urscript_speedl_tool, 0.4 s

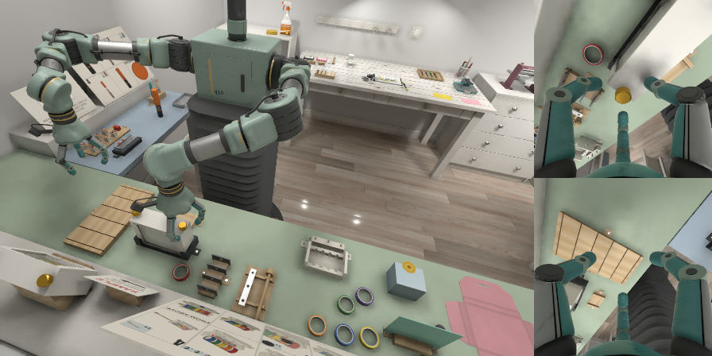R -550 553 627, -2 100 -3, 30 4 95, 85, tips 0 -51 147, 44 25 147, -43 25 146. L -204 606 433, 0 100 1, -80 0 60, 67, tips 0 42 147, 36 -21 146, -36 -21 146. Base. Camera 742, 4 68 73, 100 -6 0

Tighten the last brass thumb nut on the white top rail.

speedl(in_tool([0.000, 0.000, 0.000, 0.00, 0.00, 0.00]), a=5) # right
rq_move(103) # right
set_thumb([0.000, 0.000, 0.000]) # right
set_index([0.000, 0.000, 0.000]) # right
set_middle([0.000, 0.000, 0.000]) # right
speedl(in_tool([0.000, -0.001, -0.044, 0.00, 0.00, 0.00]), a=5) # left
rq_move(130) # left
set_thumb([0.000, 0.000, 0.000]) # left
set_index([0.000, 0.000, 0.000]) # left
set_middle([0.000, 0.000, 0.000]) # left
set_base([0.000, 0.000, 0.000])
